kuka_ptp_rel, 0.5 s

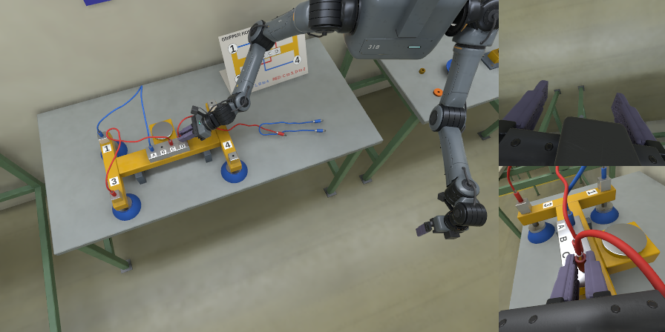R joints -39 30 25 100 33 -48 -129, 225 -753 179, 19 -86 -48, -98 -22 0, 14. L joints 35 -4 -7 64 4 -99 3, 618 177 179, 0 0 -100, 0 -100 0, 94. Torso joints 576. Base. Camera 911 -497 1335, -43 1 -90, 1 100 1

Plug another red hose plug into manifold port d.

R: PTP_REL {A1 0.06, A2 0.09, A3 0.00, A4 -0.15, A5 -0.37, A6 -0.47, A7 -0.09}
R: GRIP(0.0)
L: PTP_REL {A1 -0.06, A2 0.02, A3 0.00, A4 0.08, A5 0.00, A6 -0.04, A7 -0.01}
